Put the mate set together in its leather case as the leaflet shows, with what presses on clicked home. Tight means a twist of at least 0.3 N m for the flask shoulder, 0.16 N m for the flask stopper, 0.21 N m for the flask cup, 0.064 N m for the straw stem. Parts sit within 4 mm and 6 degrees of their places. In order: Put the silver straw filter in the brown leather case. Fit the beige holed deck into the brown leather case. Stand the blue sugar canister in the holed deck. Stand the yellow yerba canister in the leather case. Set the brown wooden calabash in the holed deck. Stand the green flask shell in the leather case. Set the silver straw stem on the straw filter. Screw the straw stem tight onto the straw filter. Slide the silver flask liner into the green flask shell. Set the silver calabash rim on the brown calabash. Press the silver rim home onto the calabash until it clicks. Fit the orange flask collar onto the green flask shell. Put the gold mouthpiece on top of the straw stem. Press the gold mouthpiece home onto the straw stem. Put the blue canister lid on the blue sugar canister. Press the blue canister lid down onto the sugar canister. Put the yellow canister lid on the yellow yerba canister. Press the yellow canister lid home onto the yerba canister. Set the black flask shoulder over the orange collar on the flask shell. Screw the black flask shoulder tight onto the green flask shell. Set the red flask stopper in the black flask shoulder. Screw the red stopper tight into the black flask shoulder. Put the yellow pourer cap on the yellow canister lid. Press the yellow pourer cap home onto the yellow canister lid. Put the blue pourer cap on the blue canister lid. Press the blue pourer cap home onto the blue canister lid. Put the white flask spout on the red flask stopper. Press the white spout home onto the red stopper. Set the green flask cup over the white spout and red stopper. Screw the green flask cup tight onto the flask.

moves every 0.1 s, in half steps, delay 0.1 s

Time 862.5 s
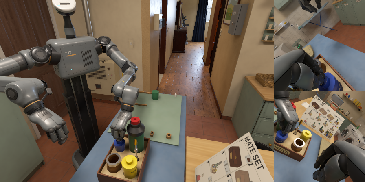C527 R418605353500600500589500455005t516536624i524558625m506558625r487540566e313556399 L469633380497600494546507589000t517454622i524446624m506451624r486457557e481585493

L500502500
L500502500t503480490i499512495m500509495
hold
L499500502m500509495
L498500504503500499500
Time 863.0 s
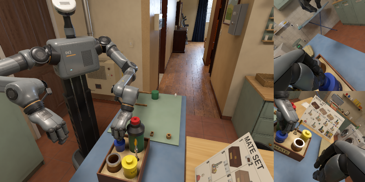C527 R418605353500600500589500455005t516536624i524558625m506558625r487540566e313556399 L469633381497600494546507589000t516454622i524447624m506451623r486457557e481585493

L498504504t503482493i499511496m500508496
L499512502502500501500t503480491i499512495m500509495
L499522502t504479490m500510494
L501534503
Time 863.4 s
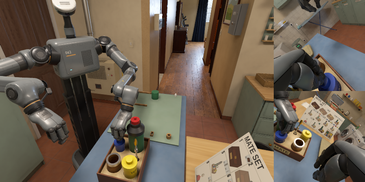C527 R418604354500600500589499455005t516536624i524558625m506558625r487540566e313556399 L468634381497600494546506589000t516454622i524447624m506451624r486457557e481585492

L501538503
hold
L502540501
hold
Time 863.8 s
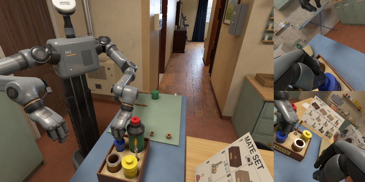C527 R418604354500600499589499455005t516536624i524558625m506558625r487540566e313556399 L468634381497600493546507589000t516454622i524446624m506451623r486457557e481585492

Li499513495
L502546501
L502560501
L503566503
L504508491502500501500
